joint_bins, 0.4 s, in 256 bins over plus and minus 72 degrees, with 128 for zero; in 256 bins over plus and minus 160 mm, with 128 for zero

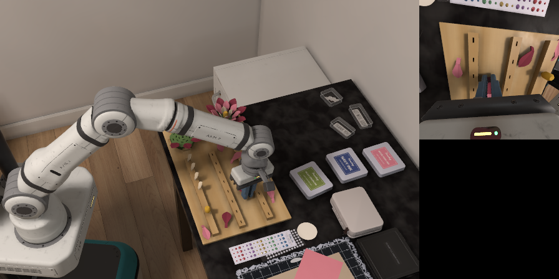R joints -10 39 80 -1 67 -113, 653 99 29, -9 -3 -100, -83 -54 10, 7. Torso joints 290. Base. Camera 642 -741 1258, -7 64 -76, 100 9 -2

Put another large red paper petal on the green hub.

128 127 128 128 129 128 38 128 128 128 128
